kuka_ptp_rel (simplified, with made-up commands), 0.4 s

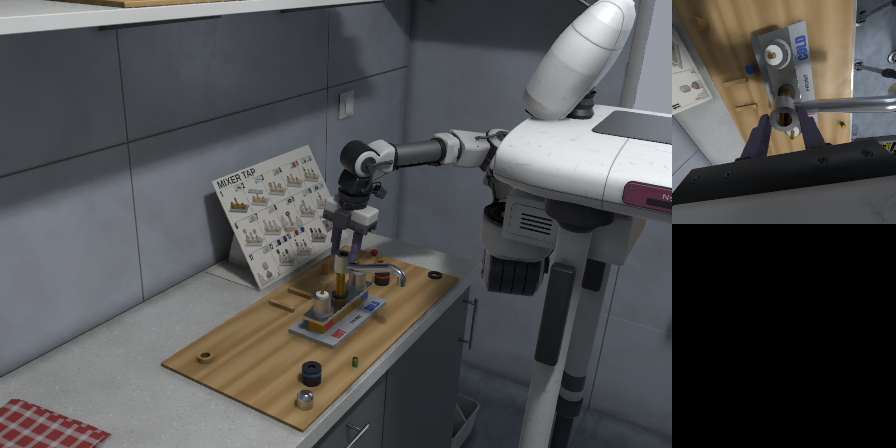R joints 69 108 -73 129 -71 88 153, 613 6 182, 13 1 -99, -99 0 -13, 38. Torso joints 597. Base. Camera -73 1123 801, 50 -78 -39, -84 -55 3

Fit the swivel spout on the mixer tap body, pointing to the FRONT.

PTP_REL {A1 -0.34, A2 -0.23, A3 -0.86, A4 -0.23, A5 -0.71, A6 -0.38, A7 -0.11}
GRIP(27.7)
